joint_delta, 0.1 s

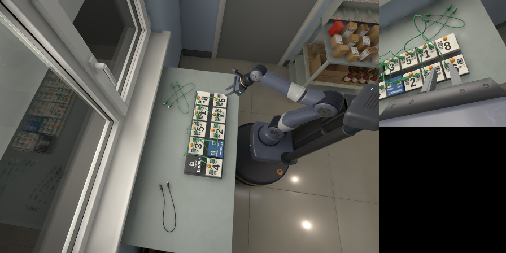R joints 27 -6 96 17 61 -28, 420 -122 974, 55 0 -83, -6 -100 -5, 32. Torso joints 277. Base. Camera 555 520 1935, 5 -38 -93, -99 -13 -1

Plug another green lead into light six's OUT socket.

R476576429500516632500 B500500500
